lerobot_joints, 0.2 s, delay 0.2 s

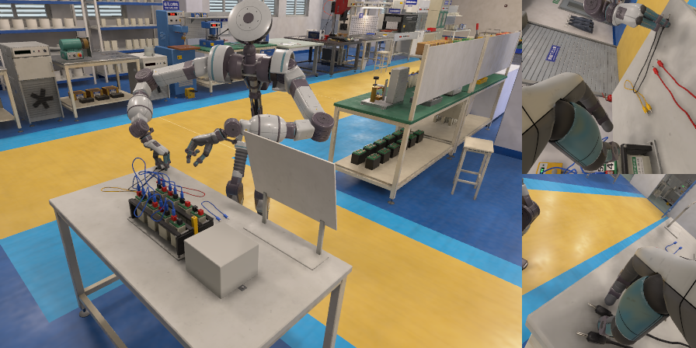R joints 37 77 -45 107 109 -50 -76, 483 -394 21, 1 2 -100, 14 99 2, 9, tips 22 37 153, 24 79 155, 8 55 93. L joints 81 37 -75 108 60 -33 -41, 709 -88 201, 63 -25 -74, 18 97 -17, 8, tips 21 -38 153, 23 -78 155, 8 -54 93. Torso joints 494. Base. Camera 2154 636 920, -87 -23 -44, -27 96 3
{"right_j1.pos": 37.2, "right_j2.pos": 77.3, "right_j3.pos": -45.0, "right_j4.pos": 106.6, "right_j5.pos": 109.2, "right_j6.pos": -50.2, "right_j7.pos": -76.3, "right_grip.pos": 8, "right_thumb_x.pos": 21.6, "right_thumb_y.pos": 37.1, "right_thumb_z.pos": 152.9, "right_index_x.pos": 23.8, "right_index_y.pos": 78.9, "right_index_z.pos": 154.7, "right_middle_x.pos": 8.3, "right_middle_y.pos": 54.6, "right_middle_z.pos": 93.2, "left_j1.pos": 80.9, "left_j2.pos": 37.1, "left_j3.pos": -75.0, "left_j4.pos": 108.3, "left_j5.pos": 59.7, "left_j6.pos": -32.8, "left_j7.pos": -41.0, "left_grip.pos": 7, "left_thumb_x.pos": 21.1, "left_thumb_y.pos": -37.8, "left_thumb_z.pos": 152.8, "left_index_x.pos": 23.5, "left_index_y.pos": -78.2, "left_index_z.pos": 154.6, "left_middle_x.pos": 8.5, "left_middle_y.pos": -54.1, "left_middle_z.pos": 93.0, "t1.pos": 493.9, "forward.pos": 0.0, "left.pos": 0.0, "turn_left.pos": 0.0}

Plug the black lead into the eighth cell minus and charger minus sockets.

{"right_j1.pos": 37.0, "right_j2.pos": 77.0, "right_j3.pos": -45.0, "right_j4.pos": 106.3, "right_j5.pos": 109.3, "right_j6.pos": -50.1, "right_j7.pos": -76.7, "right_grip.pos": 2, "right_thumb_x.pos": 21.6, "right_thumb_y.pos": 41.1, "right_thumb_z.pos": 152.9, "right_index_x.pos": 23.8, "right_index_y.pos": 74.9, "right_index_z.pos": 154.7, "right_middle_x.pos": 8.3, "right_middle_y.pos": 54.5, "right_middle_z.pos": 93.2, "left_j1.pos": 81.0, "left_j2.pos": 37.1, "left_j3.pos": -75.0, "left_j4.pos": 108.2, "left_j5.pos": 59.8, "left_j6.pos": -32.8, "left_j7.pos": -41.1, "left_grip.pos": 6, "left_thumb_x.pos": 20.6, "left_thumb_y.pos": -37.7, "left_thumb_z.pos": 152.6, "left_index_x.pos": 23.5, "left_index_y.pos": -78.6, "left_index_z.pos": 154.5, "left_middle_x.pos": 8.4, "left_middle_y.pos": -54.4, "left_middle_z.pos": 92.7, "t1.pos": 493.7, "forward.pos": 0.1, "left.pos": 0.0, "turn_left.pos": 0.0}
